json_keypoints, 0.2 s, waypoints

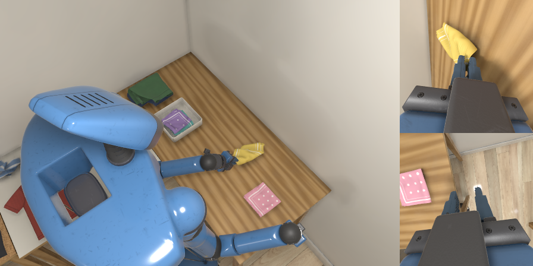R 459 -411 959, 38 2 -92, -3 -100 -3, 34. L 501 30 882, 68 -1 -74, -74 -1 -68, 9. Base. Camera -26 -515 2378, 28 44 -85, 80 -60 -5
{"right": {"points": [413.1, -413.5, 1070.1, 459.4, -384.3, 960.0, 458.0, -438.0, 958.3]}, "left": {"points": [419.7, 31.5, 970.5, 490.0, 29.7, 872.1, 511.6, 30.1, 892.0]}, "base": [0.0, 0.0, 0.000]}

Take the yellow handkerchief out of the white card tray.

{"left": {"points": [399.3, 29.5, 953.8, 472.9, 27.6, 858.5, 487.7, 27.9, 872.0]}, "base": [0.0, -0.1, 0.000]}
